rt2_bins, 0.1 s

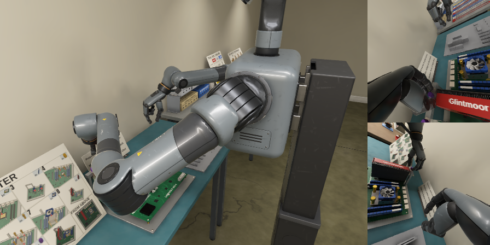R 533 -185 209, 0 0 -100, 74 67 0, 7, tips 16 30 124, 25 63 125, 6 44 74, -13 40 67. L 589 109 153, -2 1 -100, -58 81 2, 19, tips 17 -29 124, 25 -64 125, 6 -65 125, -13 -40 66. Base. Camera -33 741 702, 37 -83 -43, -91 -41 0

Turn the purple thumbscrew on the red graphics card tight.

0 128 128 128 128 128 128 235 128 128 128 128 128 128 128 128 128 128 128 128 129 127 128 128 127 168 204 128 128 128 128 128 128 128 128 128 128 128 128 128 128 128
